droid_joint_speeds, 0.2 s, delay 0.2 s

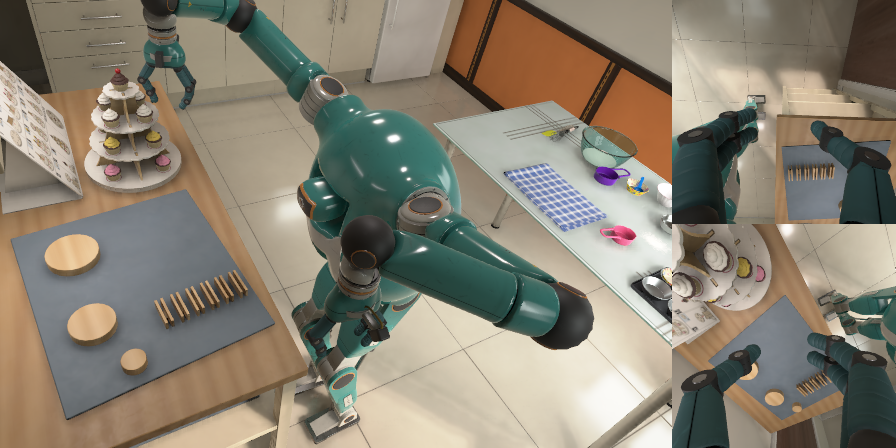R joints 113 92 -70 102 -65 109 69, 397 -349 328, 1 0 -100, -88 48 -1, 51, tips 0 -35 146, 12 34 146, -12 34 146. L joints 93 113 -54 124 -60 102 39, 294 381 284, 0 1 -100, 100 1 0, 60, tips 0 39 145, 12 -38 147, -12 -38 146. Torso joints 469. Base. Camera 593 741 981, -41 -60 -69, -89 44 13

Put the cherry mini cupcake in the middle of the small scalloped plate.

done
